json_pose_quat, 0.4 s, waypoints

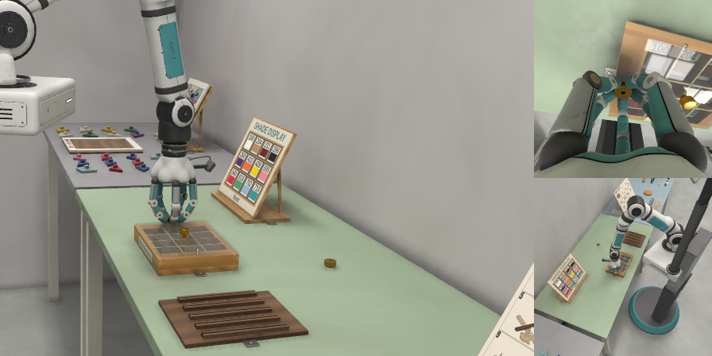R 379 274 917, -1 0 -100, -39 -92 0, 21, tips 0 -19 146, 18 -5 146, 11 15 147, -11 15 146, -18 -6 147. Base. Camera 515 -1425 1394, 5 98 -21, 100 -4 6
{"arm": {"position": [0.379, 0.274, 0.917], "rotation": [0.002, 0.980, -0.201, -0.002], "gripper": 0.021, "thumb": [0.000, -0.019, 0.146], "index": [0.018, -0.005, 0.146], "middle": [0.011, 0.015, 0.147], "ring": [-0.011, 0.015, 0.146], "little": [-0.018, -0.006, 0.147]}, "base": [0.000, 0.000, 0.000]}

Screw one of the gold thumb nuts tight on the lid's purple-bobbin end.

{"arm": {"rotation": [0.001, 0.951, -0.309, -0.001], "gripper": 0.007, "thumb": [0.000, -0.011, 0.142], "index": [0.007, -0.002, 0.140], "middle": [0.002, 0.005, 0.140], "ring": [-0.004, 0.005, 0.140], "little": [-0.004, -0.001, 0.139]}}
